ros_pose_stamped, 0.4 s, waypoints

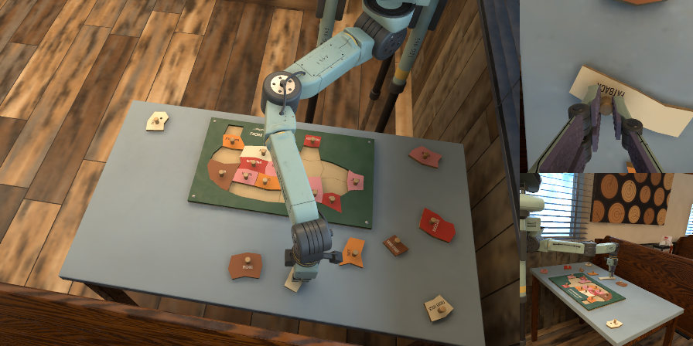R 842 -125 33, 0 0 -100, -99 -14 0, 12. Base. Camera 1175 -182 1069, -51 -8 -86, -16 99 0
pose: {position: {x: 0.8423, y: -0.1251, z: 0.0326}, orientation: {x: 0.757, y: -0.654, z: -0.001, w: 0.001}}
gripper: {position: 0.0122}
base: {forward: 0.0000, left: 0.0000, turn_left: 0.000}

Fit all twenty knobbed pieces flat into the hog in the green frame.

pose: {position: {x: 0.8365, y: -0.1303, z: 0.0676}, orientation: {x: 0.744, y: -0.669, z: -0.001, w: 0.001}}
gripper: {position: 0.0074}
base: {forward: 0.0000, left: -0.0001, turn_left: 0.000}
